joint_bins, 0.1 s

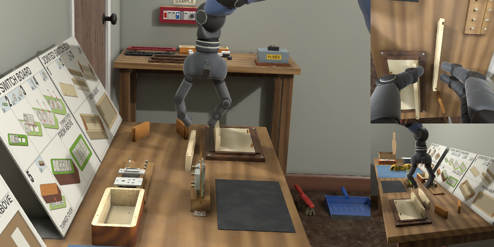R joints -14 137 28 119 -67 38 141, 610 -389 102, 6 0 -100, 99 9 6, 39, tips 0 -32 176, 15 30 178, -15 30 178. Torso joints 322. Base. Camera 429 1156 503, 14 -96 -26, -99 -15 3

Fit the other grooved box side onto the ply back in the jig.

124 128 133 128 127 127 132 67 128 128 128 128 128 128 128 128 128 128 128 128 128
